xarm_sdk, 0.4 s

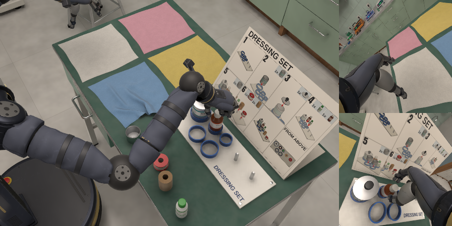R 648 -443 925, 0 0 -100, 91 -41 0, 46, tips 15 16 124, 24 77 126, 6 77 125, -10 40 66, -22 40 59. L 512 173 977, 0 0 -100, -100 0 0, 96, tips 15 12 123, 21 -106 124, 4 -106 125, -13 -107 122, -28 -104 102. Base. Camera 99 -890 1895, 35 46 -82, 79 -61 0
right.set_servo_cartesian([648.3, -443.4, 925.4, 179.9, -0.2, 65.9])
right.set_gripper_position(407)
right.move_thumb(14.9, 16.3, 124.3)
right.move_index(23.7, 77.2, 125.6)
right.move_middle(6.5, 77.4, 125.4)
right.move_ring(-9.8, 40.0, 65.8)
right.move_little(-21.7, 39.5, 59.5)
left.set_servo_cartesian([512.4, 172.8, 977.3, 180.0, 0.0, -90.0])
left.set_gripper_position(850)
left.move_thumb(15.0, 12.0, 123.1)
left.move_index(21.1, -105.6, 124.2)
left.move_middle(4.0, -106.2, 125.3)
left.move_ring(-12.6, -106.9, 121.5)
left.move_little(-28.2, -104.4, 102.2)
base.move(0.0, 0.0, 0.0)

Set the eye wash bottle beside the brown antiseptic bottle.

right.set_servo_cartesian([640.7, -447.4, 962.5, 179.9, -0.3, 65.4])
right.move_thumb(14.9, 16.4, 124.3)
right.move_index(23.6, 77.6, 125.5)
right.move_middle(6.4, 77.4, 125.7)
right.move_ring(-9.8, 39.9, 65.8)
right.move_little(-21.5, 39.5, 59.6)
left.set_servo_cartesian([512.3, 173.0, 977.3, 180.0, 0.0, -90.0])
base.move(0.1, 0.0, 0.0)
